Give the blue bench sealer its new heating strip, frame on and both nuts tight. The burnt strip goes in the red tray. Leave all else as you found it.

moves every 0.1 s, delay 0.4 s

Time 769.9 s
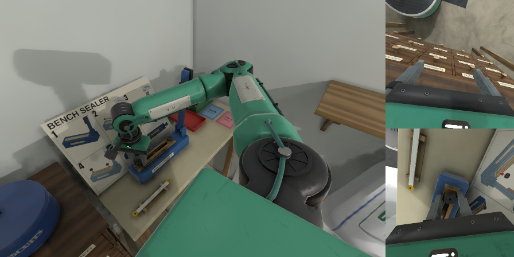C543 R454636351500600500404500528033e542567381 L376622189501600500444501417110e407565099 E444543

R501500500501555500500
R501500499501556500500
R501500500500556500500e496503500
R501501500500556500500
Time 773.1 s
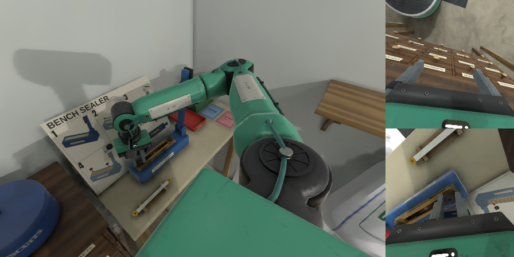C543 R454635351500600500417500444024e542566382 L376622189501600500444501417110e407565099 E444543

R501501500500470500510
R501501500500494500500
R501501500500518500500
R501500500500538500500e493500500
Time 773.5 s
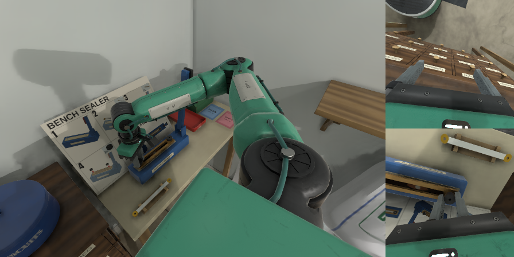C543 R454635351500600500483500402024e542564382 L376622189501600500444501417110e407565099 E444543

R501500499500550500500
R501500499501555500500
R501500499501555500500
R501500500500556500500
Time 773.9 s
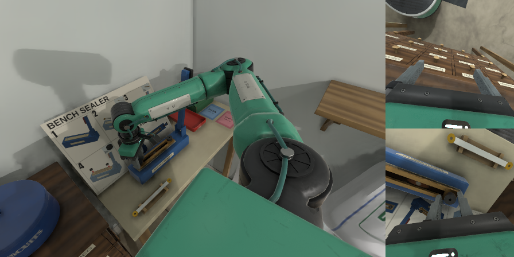C543 R454636351500600500480500402034e542565382 L376622189501600500444501417110e407565099 E444543

R501500500500556500500e495503500
R501501500500556500500
R501500499501556500500
R501501499501556500500
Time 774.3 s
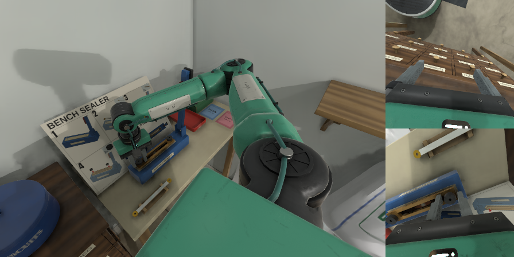C543 R454635351500600500415500447034e542565382 L376622189501600500444501417110e407565099 E444543

R501500500501556500500e494503500
R501500500500556500500
R501500499500556500500
R501501499501555500500e494503500
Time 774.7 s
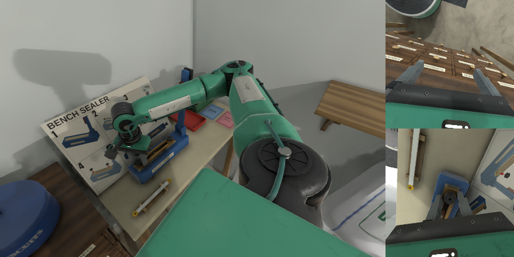C543 R454636351500600500404500528034e542567381 L376622189501600500444501417110e407565099 E444543

R501500500501555500500
R501500500501556500500
R501501500500556500500
R501501499500555500500e495504500
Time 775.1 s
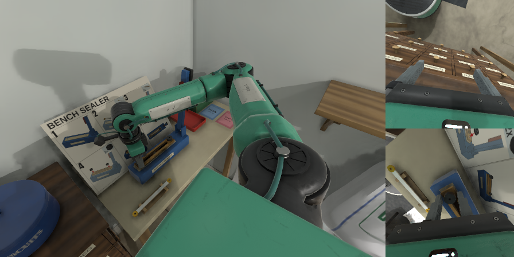C543 R454636351500600499457501590034e543568381 L376622189501600500444501417110e407565099 E444543

R501500499501556500500
R501500499501556500500
R501500499500554500500
R501500500500545500500e494502500
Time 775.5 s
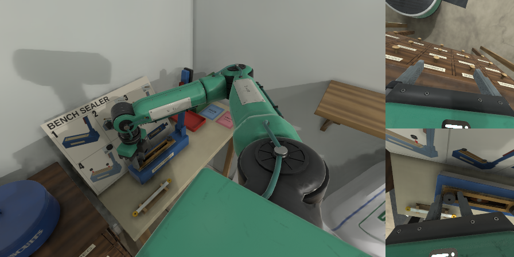C543 R454636351500600499538501593034e543570381 L376622189501600500444501417110e407565099 E444543

R501500500501532500500
R501500500501517500500
hold
hold
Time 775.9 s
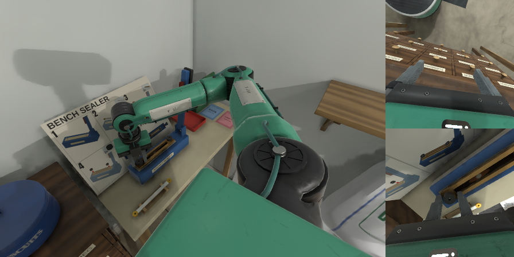C543 R454636351500600499593500536034e543571381 L376622189501600500444501417110e407565099 E444543

R501500499500488500486
R501500499499475500500
R502500500499461500500
R502500500500450500500
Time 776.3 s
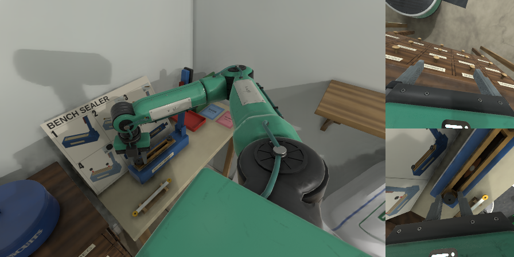C543 R454635351500600500599500515034e543570381 L376622189501600500444501417110e407565099 E444543

R502500500500445500494e494496501 L502500497
R502500500500444500500
R502500500499444500500
R502500500499444500500
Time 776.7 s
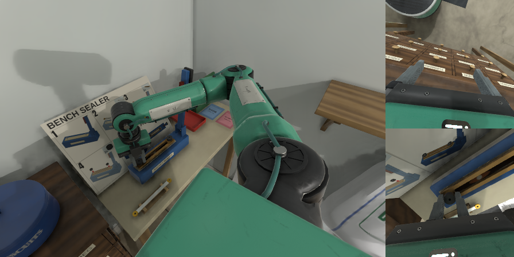C543 R454635351500600500583500556024e543570381 L376622189501600500444501417110e407565099 E444543

R502500500499445500500
R502501500499444500500e495497501
R502501500499444500500
R502501500499444500500
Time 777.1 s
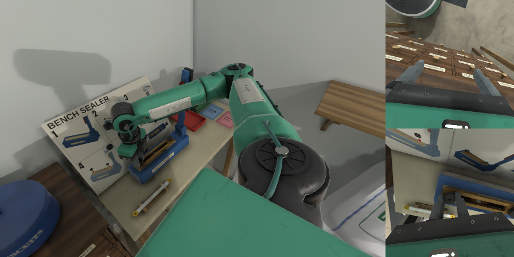C543 R454636351500600500514500599024e543569381 L376622189501600500444501417110e407565099 E444543

R502501500499444500500
R502501500499444500500e494496501
R502501500500444500500
R502501500500445500500
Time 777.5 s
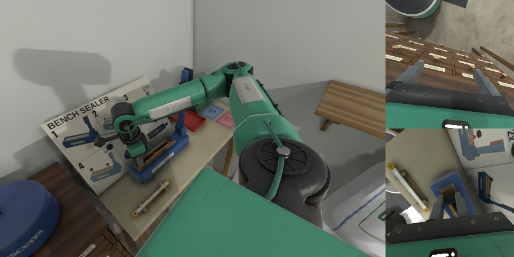C543 R454636351500600500435500576024e543568381 L376622189501600500444501417110e407565099 E444543

R502501500500444500500
R502501500500444500500
R502501500500444500500e492498500
R502501500499444500500
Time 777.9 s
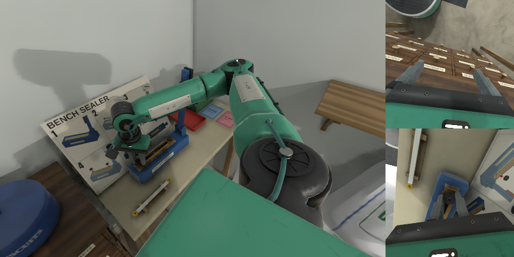C543 R454635351500600500401500514024e542566382 L376622189501600500444501417110e407565099 E444543

R502501500499444500500
R502501500500446500500
R502501500500456500500e492499500
R501501500500470500510
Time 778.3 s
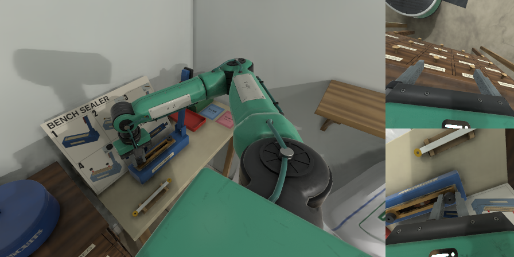C543 R454635351500600500431500428024e542565382 L376622189501600500444501417110e407566099 E444543

R501501500500494500509
R502501500500518500500
R501500500500538500500
R501500499500550500500e494502500
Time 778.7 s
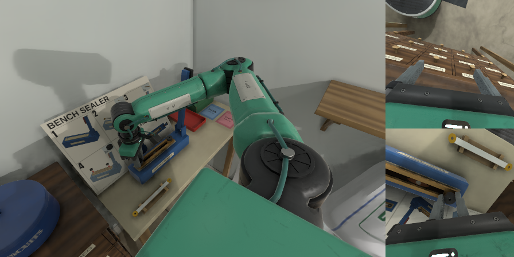C543 R454635351500600500495500400024e542564382 L376622189501600500444501417110e407565099 E444543

R501500499500555500500
R501500499501556500500
R501501500501556500500
R501500500500556500500e494502500
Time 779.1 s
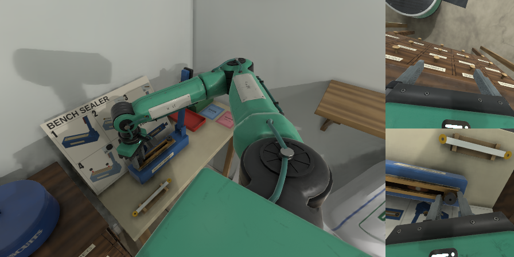C543 R454636351500600500462500408033e542565382 L376622189501600500444501417110e407565099 E444543

R501500500500556500500
R501500499500556500500
R501501499500556500500
R501500500501556500500
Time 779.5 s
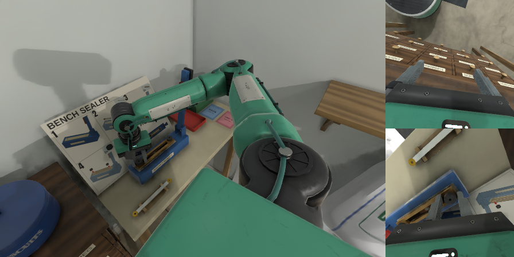C543 R454636351500600500406500466033e542566381 L376622189501600500444501417110e407565099 E444543

R501500500501556500500e494502500
R501500499501556500500
R501500500500555500500
R501501499500555500500
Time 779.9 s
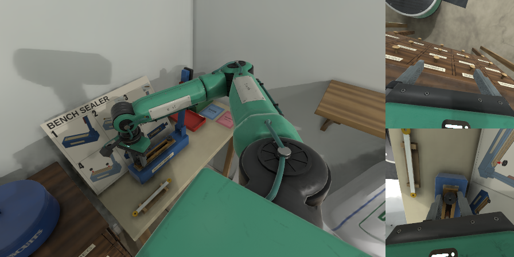C543 R454636351500600499408500538033e543567381 L376622189501600500444501417110e407565099 E444543

R501500500501556500500e493502500
R501500499501556500500
R501500499500556500500
R501501499500556500500
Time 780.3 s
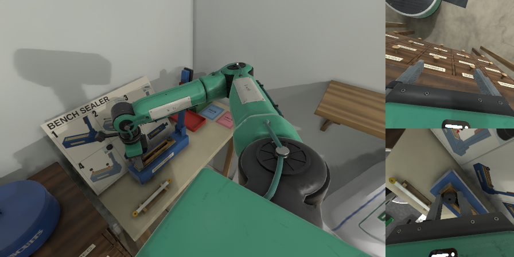C543 R454636351500600499476501597033e543568381 L376622189501600500444501417110e407566099 E444543

R501500500501556500500
R501500500501554500500e494503500
R501500500500545500500
R501500500500530500486
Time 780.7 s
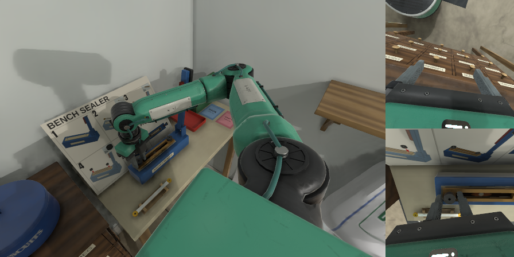C543 R454636351500600499556500583033e543569381 L376622189501600500444501417110e407565099 E444543

R501501499500506500500
R502501499500482500500
R502501499500462500500
R502501499500449500494e494497501
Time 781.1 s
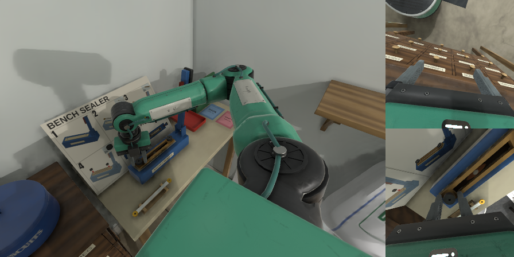C543 R454635351500600500597500525031e543570381 L376622189501600500444501417110e407565099 E444543

R502501499500444500500
R502501499500444500500
R502501499499443500500
R502501500499443500500e492497500
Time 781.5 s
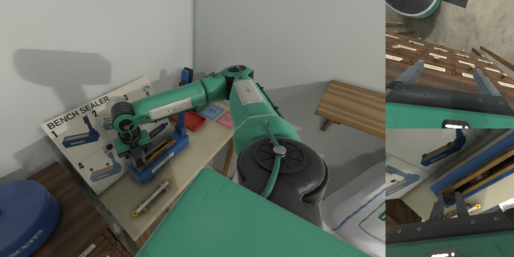C543 R454635351500600500583500556024e543570381 L376622189501600500444501417110e407565099 E444543

R502501500499443500500
R502501500499443500500
R502501500499443500500
R502501500499443500500
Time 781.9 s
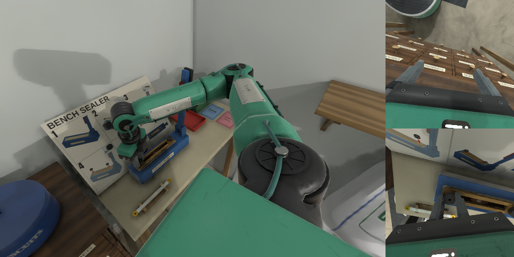C543 R454635351500600500515500599024e543569381 L376622189501600500444501417110e407565099 E444543

R502501500499443500500e494496501
R502501500499443500500
R502501500500443500500
R502501500500443500500
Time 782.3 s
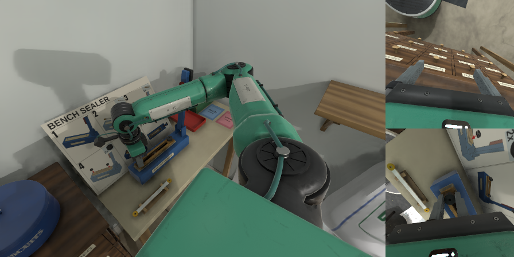C543 R454636351500600500445500583024e543568381 L376622189501600500444501417110e407566099 E444543

R502501501500444499500
R502501501500444500500e492498500
R502501500500445500500
R501501500500445499500
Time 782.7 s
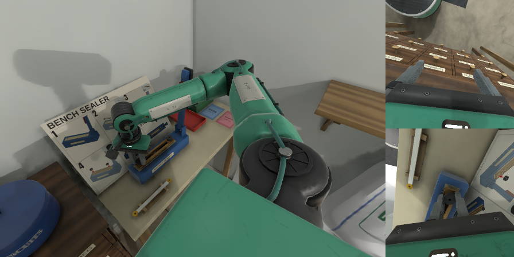C543 R454635351499600500400499503024e543566382 L376622189501600500444501417110e407565099 E444543

R501501500500444500500
R501501500500446500500e494497501
R501501500500455500500
R501501500500468500500
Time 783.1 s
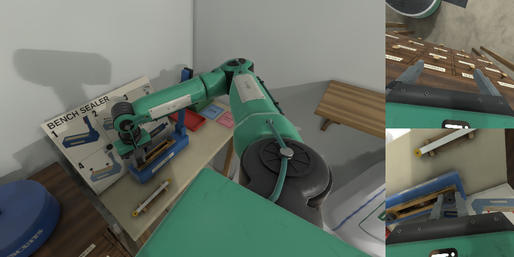C543 R454635351500600500431500428024e542565382 L376622189501600500444501417110e407565099 E444543

R501501500500483500500
R501501500500494500500
hold
hold
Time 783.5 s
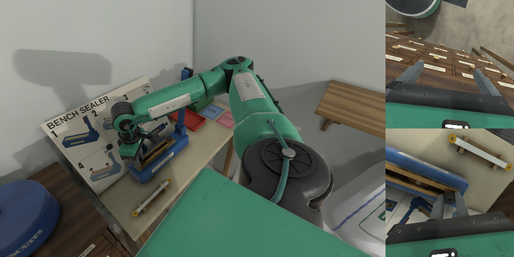C543 R454635351500600500495500400024e542564382 L376622189501600500444501417110e407566099 E444543

R501501500500512500510
R501501500500526500500
R501501500501540500500
R501501499501550500500e493502500
